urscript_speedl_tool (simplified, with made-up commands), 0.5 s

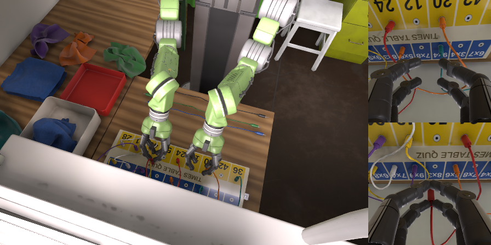R -86 784 306, -15 87 -48, 96 0 -29, 0, tips 18 -5 147, 18 7 147, -18 11 147, -18 -7 147. L 69 782 265, -19 88 -43, 92 1 -39, 25, tips 18 21 146, 18 -21 147, -18 -21 147, -18 21 147. Base. Camera 942, 2 88 48, 100 -2 0

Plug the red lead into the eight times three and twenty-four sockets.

right: speedl(in_tool([0.026, 0.027, 0.095, 0.01, -0.02, 0.02]), a=5)
right: rq_move(254)
right: set_thumb([0.000, 0.000, 0.000])
right: set_index([0.000, 0.000, 0.000])
right: set_middle([0.000, 0.000, 0.000])
right: set_ring([0.000, 0.000, 0.000])
left: speedl(in_tool([-0.012, 0.017, 0.002, 0.01, -0.01, 0.02]), a=5)
left: rq_move(203)
left: set_thumb([0.000, 0.000, 0.000])
left: set_index([0.000, 0.000, 0.000])
left: set_middle([0.000, 0.000, 0.000])
left: set_ring([0.000, 0.000, 0.000])
set_base([0.000, 0.000, 0.000])
